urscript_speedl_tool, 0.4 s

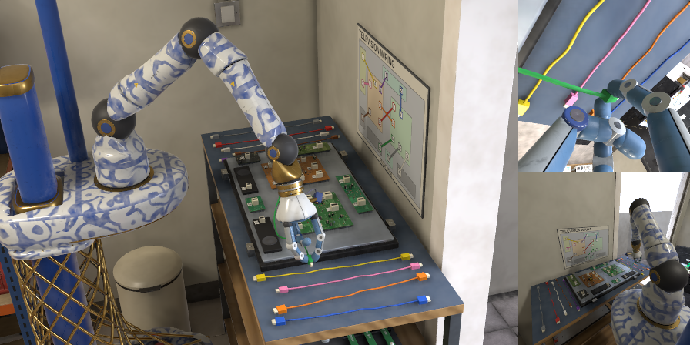R 45 978 1344, 17 92 -36, 35 -40 -85, 17, tips 0 28 100, 16 4 149, -5 1 145. Base. Camera 1053, -3 49 87, 100 6 0

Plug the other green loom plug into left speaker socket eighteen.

speedl(in_tool([-0.021, -0.018, -0.007, -0.17, 0.47, -0.72]), a=5)
rq_move(251)
set_thumb([0.000, 0.000, 0.000])
set_index([0.000, 0.000, 0.000])
set_middle([0.000, 0.000, 0.000])
set_base([0.000, 0.000, 0.000])
